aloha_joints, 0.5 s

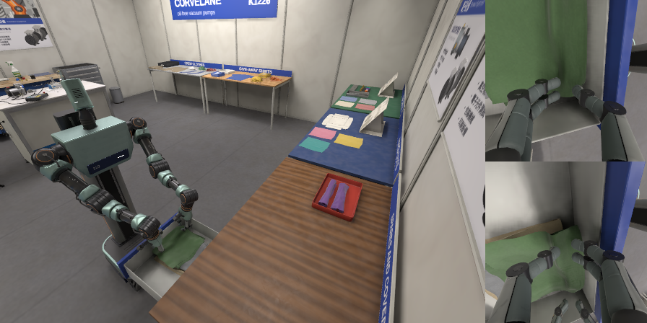R joints 49 -12 43 1 -107 -167, 580 -93 744, -27 11 -96, -96 4 28, 17, tips 0 -18 146, 12 16 147, -12 16 147. L joints 49 -13 43 5 -106 10, 580 73 745, -26 -17 -95, -97 5 26, 17, tips 0 18 146, 12 -16 147, -12 -17 147. Torso joints 617. Base. Camera 1355 -392 1716, -50 68 -55, 81 58 -2
[0.854, -0.219, 0.757, 0.080, -1.850, 0.174, 0.13, 0.000, 0.018, 0.146, 0.012, -0.016, 0.147, -0.012, -0.017, 0.147, 0.862, -0.208, 0.746, 0.024, -1.868, -2.908, 0.13, 0.000, -0.018, 0.146, 0.012, 0.016, 0.147, -0.012, 0.016, 0.147, 0.617, 0.000, 0.000, 0.000]

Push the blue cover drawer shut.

[0.870, -0.220, 0.744, 0.081, -1.851, 0.176, 0.13, 0.000, 0.018, 0.146, 0.012, -0.016, 0.147, -0.012, -0.017, 0.147, 0.864, -0.207, 0.763, 0.026, -1.872, -2.910, 0.13, 0.000, -0.018, 0.145, 0.012, 0.016, 0.147, -0.012, 0.017, 0.147, 0.617, 0.000, 0.000, 0.000]
